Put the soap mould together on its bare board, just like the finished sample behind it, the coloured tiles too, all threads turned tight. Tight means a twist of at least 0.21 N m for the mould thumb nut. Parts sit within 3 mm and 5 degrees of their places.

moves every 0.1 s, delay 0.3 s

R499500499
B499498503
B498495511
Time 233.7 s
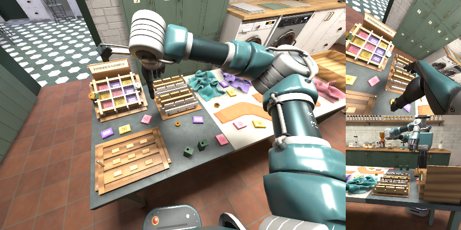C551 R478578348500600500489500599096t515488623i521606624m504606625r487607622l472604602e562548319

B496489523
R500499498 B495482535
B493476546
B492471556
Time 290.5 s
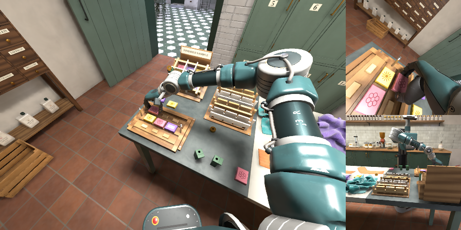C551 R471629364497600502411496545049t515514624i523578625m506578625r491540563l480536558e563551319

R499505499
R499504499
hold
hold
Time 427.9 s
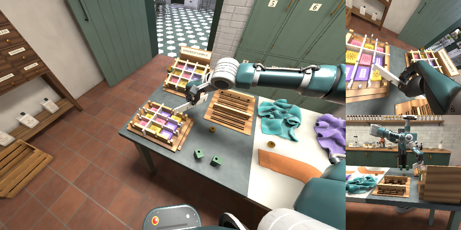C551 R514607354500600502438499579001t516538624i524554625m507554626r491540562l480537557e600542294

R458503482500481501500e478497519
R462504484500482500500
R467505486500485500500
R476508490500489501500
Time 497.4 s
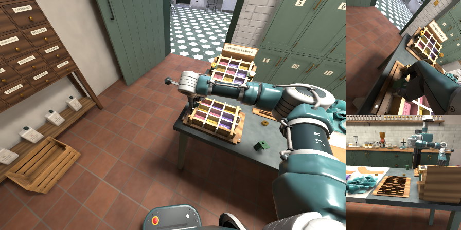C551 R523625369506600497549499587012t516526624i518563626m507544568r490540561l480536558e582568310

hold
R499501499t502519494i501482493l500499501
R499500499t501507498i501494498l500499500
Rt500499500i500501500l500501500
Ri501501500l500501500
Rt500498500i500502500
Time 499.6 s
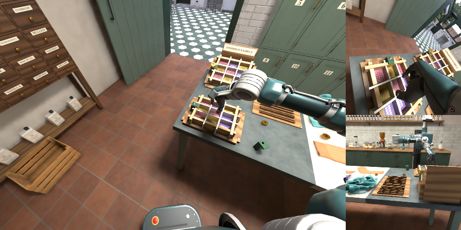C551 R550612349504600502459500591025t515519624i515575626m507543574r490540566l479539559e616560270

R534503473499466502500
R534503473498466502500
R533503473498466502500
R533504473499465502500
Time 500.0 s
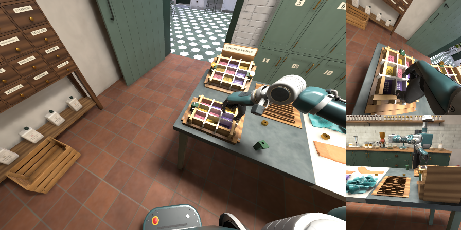C551 R565613338502600503422500563025t515519624i515575626m507543574r490540566l479539559e621559252

R534506473499465501500
R534508473498466501500
R533509473498467500500
R529509476498470500500
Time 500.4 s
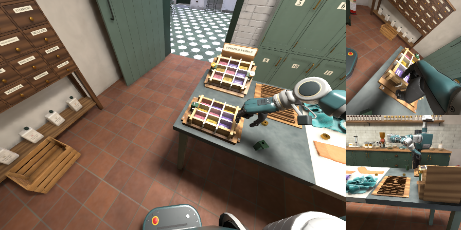C551 R577615329500600503403499526025t515519624i515575626m507543574r490540566l479539559e622558247

R524509479498474500500
R517510485498481500500
R511510490498488499500
R505508494499494499500
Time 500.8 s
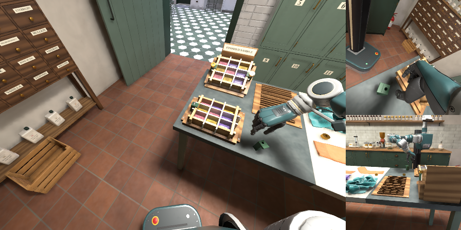C551 R589619320499600501401499485025t515519624i515575626m507543574r490540566l479539559e622558247

R502504497
R500501498
hold
hold
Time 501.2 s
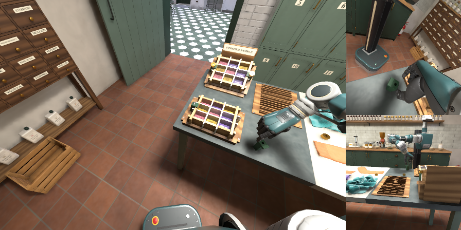C551 R592622317500600500403500474025t515519624i515575626m507543574r490540566l479539559e621558248

hold
R499500499500499500500
hold
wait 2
R500505499
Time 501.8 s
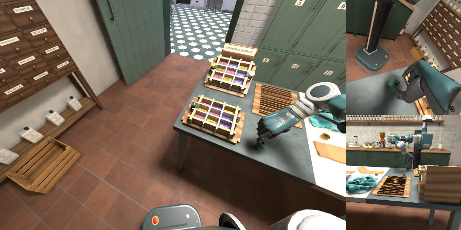C551 R592623317500600500404500473025t515519624i515575626m507543574r490540566l479539559e621558248

R500511499
R500515500
R500514500
R499511499
R499507498
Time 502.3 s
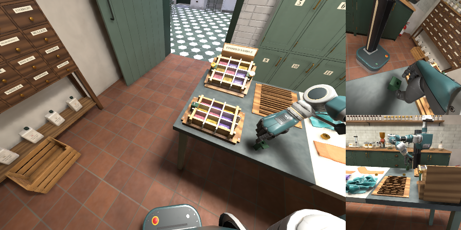C551 R593627318500600500404500473025t515519624i515575626m507543574r490540566l479539559e621559249

hold
hold
hold
R499500499t500505500i500494500
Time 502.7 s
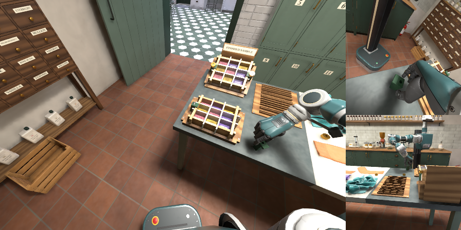C551 R593630317500600500404500473025t515519624i515575626m507543574r490540566l479539559e621559250

hold
Rt500505500i500494500
R499500499t500504500i500493500
Rt500504500i500494500
Rt500504500i500493500
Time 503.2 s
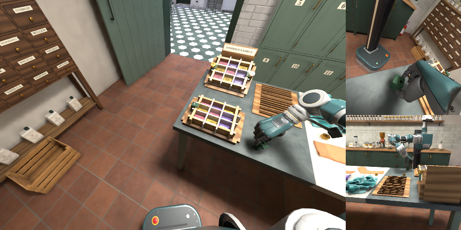C551 R593630317500600500404500473017t515524624i515569626m507543574r490540566l479539559e621559250

Rt500501500i500496499
Rt501510497i502488496m500500499r500500499l500500499
Rt501519494i503480493m500500497r500500497l500500497
Rt502526492i504476491l501500497
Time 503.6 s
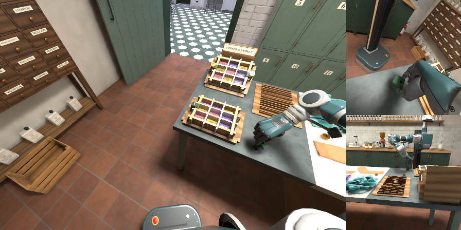C551 R593630317500600500404500473014t515525625i515565626m507543574r490540566l479539559e621559250

Rt502525492m500500497r500500497
Rm500500497r500500497l501501498
Rm500500497l500500498
Rl502498501
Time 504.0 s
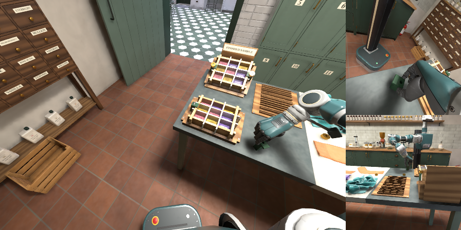C551 R593630317500600500404500473012t515526624i515563625m507544570r490540563l479539556e621559250

Ri504476491l502498501
hold
Rl501498502
hold
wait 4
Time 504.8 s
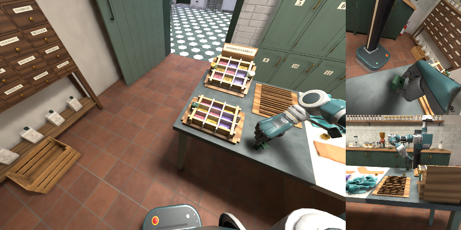C551 R593630317500600500404500473012t515527624i515563625m507544568r490540561l480536558e621559250

hold
R499490500500501500500
R498481500500502500500
R497479502500506500500
R497484503500510499500
R496488505500515499500
R495489506500518500500
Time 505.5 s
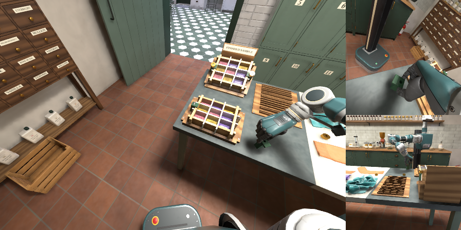C551 R592624318500600500402500479012t515527624i515563625m507544568r490540561l480536558e621558249

R494489507500520500500
R494489507500520500500
R493490507501521500500
R493490507501521500500
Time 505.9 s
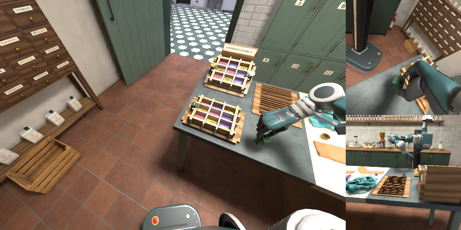C551 R591620321500600499400500500012t515527624i515563625m507544568r490540561l480536558e622557245

R494490507500520499500
R494490507500520499500
R494490507500520500500
R494490507501521500500
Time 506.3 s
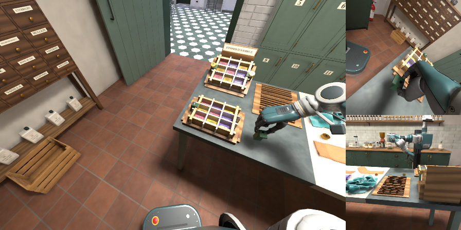C551 R588616324500600499405500532012t515527624i515563625m507544568r490540561l480536558e622556240

R494490507501521500500
R494490507500520499500
R494490507500520499500
R494490507500520500500e501508494
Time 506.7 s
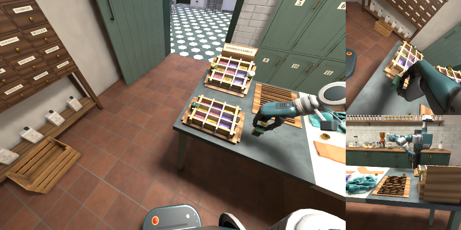C551 R587613327500600500417500555012t515527624i515563625m507544568r490540561l480536558e622554236

R494490507501521500500e500508495
R494490508501521499500e500505497
R494491507500521499500
R493491507500520500500
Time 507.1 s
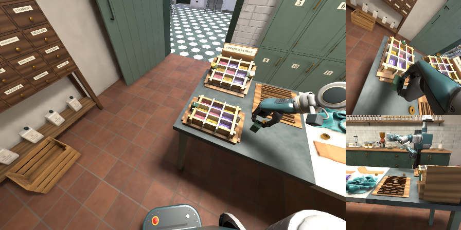C551 R585609331500600500435500576012t515527624i515563625m507544568r490540561l480536558e622556234

R494491507500520500500
R494491507501521499500
R494492508501521499500
R494492507500521500500
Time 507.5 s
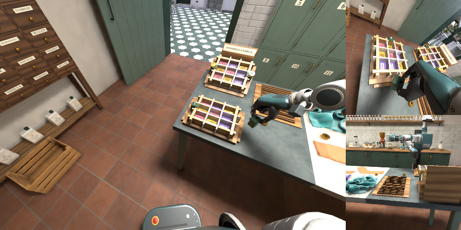C551 R583606334500600500459500591012t515527624i515563625m507544568r490540561l480536558e622556235

R494494507500520500500
R494495507500521499500
R493498507500521499500
R494499508500521500500
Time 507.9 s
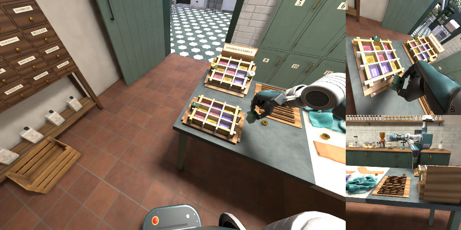C551 R580603337500600500490500600012t515527624i515563625m507544568r490540561l480536558e622556239

R494500507500520500500
R494500507501520499500
R494500506501519499500
R495501506500517499500
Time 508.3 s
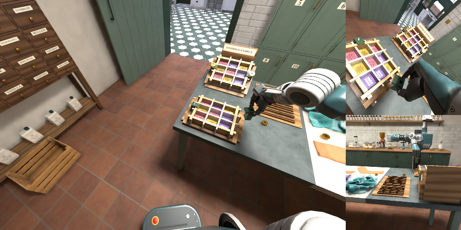C551 R579603340500600500516500599012t515527624i515563625m507544568r490540561l480536558e622557246

R496505504500512500500
R497507502500508500500
R498506500
R498503499
